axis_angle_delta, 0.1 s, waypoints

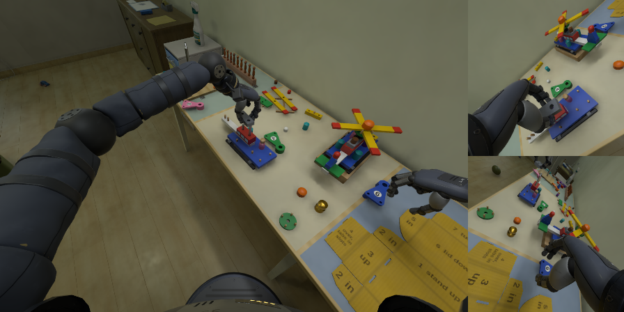R 345 -450 154, -1 0 -100, 90 45 0, 41, tips 15 19 124, 24 75 125, 6 76 125, -10 40 67, -22 39 60. L 636 -46 189, 0 -1 -100, -47 88 -1, 24, tips 15 -26 124, 24 -65 125, 6 -65 126, -10 -43 56, -22 -42 51. Base. Head 0 52. Camera 126 0 621, 62 0 -78, 0 -100 0

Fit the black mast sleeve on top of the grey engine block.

right position: -3.3 -6.6 -1.3; rotation: -0.02 0.00 -1.00 13.9; thumb: 0.0 0.0 0.0; index: 0.0 0.0 0.0; ring: 0.0 0.0 -0.1; little: 0.0 0.0 0.0
left position: 3.5 -0.9 -0.7; rotation: 0.02 -0.08 1.00 6.4; gripper: 0.9; thumb: 0.1 -1.4 -0.3; index: -0.1 0.7 -0.2; middle: 0.0 0.6 -0.2; ring: -0.1 0.1 0.0; little: 0.0 0.0 0.0
base: 0.0 0.0 -0.1
head: -0.1 -0.2
